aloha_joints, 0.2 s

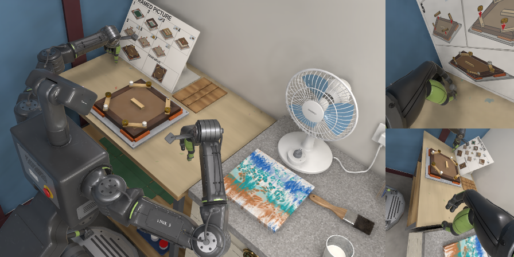R joints 101 76 -61 121 120 -85 -6, 332 -238 196, 0 -1 -100, 49 87 0, 31, tips 15 24 124, 23 70 125, 6 70 125, -10 41 66, -21 39 59. L joints 89 50 -86 55 55 -74 63, 624 525 18, 0 0 -100, -57 -82 0, 9, tips 15 -29 124, 16 -64 125, 7 -44 74, -10 -41 66, -21 -40 59. Torso joints 268. Base. Camera -357 -825 1191, 55 46 -70, 70 -71 8
[1.550, 0.877, -1.494, 0.953, 0.960, -1.294, 1.102, 0.10, 0.015, -0.029, 0.124, 0.016, -0.064, 0.125, 0.007, -0.044, 0.074, -0.010, -0.041, 0.066, -0.021, -0.040, 0.059, 1.766, 1.324, -1.071, 2.120, 2.088, -1.475, -0.104, 0.32, 0.015, 0.024, 0.124, 0.023, 0.070, 0.125, 0.006, 0.070, 0.125, -0.010, 0.041, 0.066, -0.021, 0.039, 0.059, 0.268, 0.000, 0.000, 0.000]

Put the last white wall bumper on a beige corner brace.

[1.543, 0.881, -1.493, 0.961, 0.954, -1.291, 1.119, 0.04, 0.015, -0.033, 0.124, 0.016, -0.060, 0.125, 0.007, -0.043, 0.073, -0.010, -0.041, 0.066, -0.021, -0.040, 0.059, 1.766, 1.324, -1.071, 2.119, 2.088, -1.475, -0.104, 0.32, 0.015, 0.024, 0.124, 0.024, 0.070, 0.125, 0.006, 0.070, 0.126, -0.010, 0.041, 0.066, -0.022, 0.039, 0.059, 0.268, 0.000, 0.000, 0.000]
